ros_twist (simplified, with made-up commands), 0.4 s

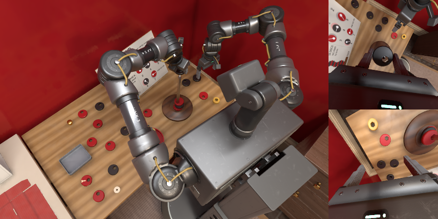R 505 -330 186, 0 0 -100, 0 100 0, 110. L 501 -130 349, 15 -38 -91, -93 -37 0, 54. Base. Camera -70 351 1210, 42 -29 -86, -57 -82 -1

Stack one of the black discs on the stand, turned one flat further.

right_twist: {linear: {x: 0.000, y: 0.000, z: 0.000}, angular: {x: 0.00, y: 0.00, z: 0.00}}
right_gripper: {position: 0.110}
left_twist: {linear: {x: 0.002, y: -0.001, z: -0.014}, angular: {x: 0.00, y: 0.00, z: 0.02}}
left_gripper: {position: 0.045}
cmd_vel: {linear: {x: 0.000, y: 0.000}, angular: {z: 0.000}}
